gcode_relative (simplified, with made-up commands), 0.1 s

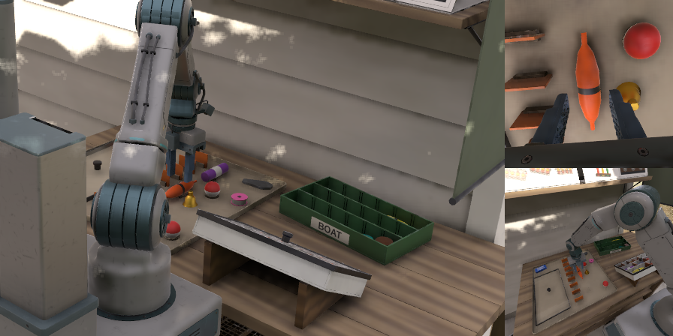R 523 277 60, 0 0 -100, 1 -100 0, 42. Base. Camera -867 -868 895, 76 51 -41, 58 -81 7

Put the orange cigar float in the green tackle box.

G91 G1 X0.0 Y-0.4 Z-9.1
